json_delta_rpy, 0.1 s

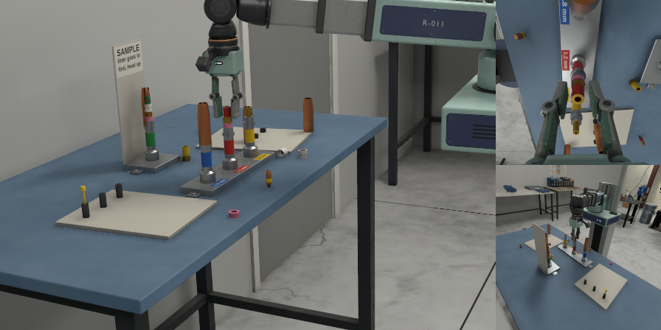R 607 267 987, 0 0 -100, 100 5 0, 29. Camera -205 1782 1388, 43 -85 -29, -90 -44 -5

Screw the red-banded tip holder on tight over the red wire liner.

{"arm": {"position": {"x": 0.0, "y": 0.0, "z": -0.9}, "rotation": {"roll": 0.0, "pitch": 0.0, "yaw": 10.9}}}
